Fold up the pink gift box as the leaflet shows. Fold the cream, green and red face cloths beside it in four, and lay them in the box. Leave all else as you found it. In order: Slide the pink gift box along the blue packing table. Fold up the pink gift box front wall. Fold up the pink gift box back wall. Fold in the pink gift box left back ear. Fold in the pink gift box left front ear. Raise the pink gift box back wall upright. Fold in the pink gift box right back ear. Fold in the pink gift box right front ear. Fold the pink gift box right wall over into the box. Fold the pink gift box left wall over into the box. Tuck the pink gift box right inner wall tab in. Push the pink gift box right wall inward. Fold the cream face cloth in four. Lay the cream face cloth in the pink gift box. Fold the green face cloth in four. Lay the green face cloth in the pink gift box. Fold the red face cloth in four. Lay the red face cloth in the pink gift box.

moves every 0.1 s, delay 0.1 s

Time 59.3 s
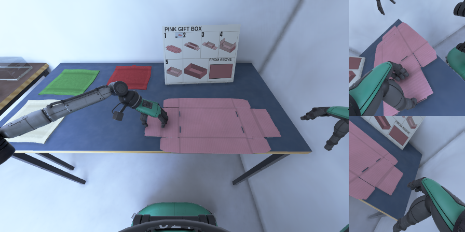C552 R621597308500600500500500600096t515488623i521606624m504606625r487607622l472604602e609483234 L477622334501600500400501500060t515491624i521416626m504416625r488415622l473416611e398561275 E500544

R499484500501500500500e501487496 L498487500e507506489
R500476500e501480496 L500477500501500500500m500501500e510501488
R501474498e499477498 L501473499m500499500e511496489
R500475499e498476500 L501475499i500500501m500498500e511495490
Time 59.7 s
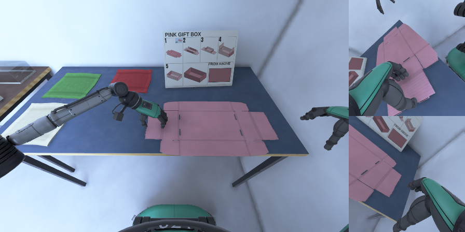C550 R621596310500600501500499600096t515488623i521606624m504606625r487607622l472604602e608481235 L477622336500600501400500500059t515491624i521416625m504417625r488415622l473416611e402568273 E500544

R500479500e500479500 L500480500e512494491
R500486501499500500500e506486500 L500487500e513494492
Re508494500 L500495500499500500500e512500493
R500501500 Le507503496
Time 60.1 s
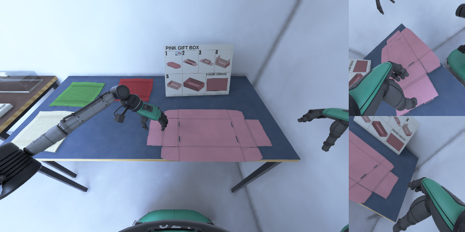C548 R621598314500600500500500600096t515488623i521606624m504606625r487607622l472604602e610485239 L477624340500600501400500500060t515491624i521416626m504416625r488415622l473416611e407576273 E500544

hold
hold
hold
hold
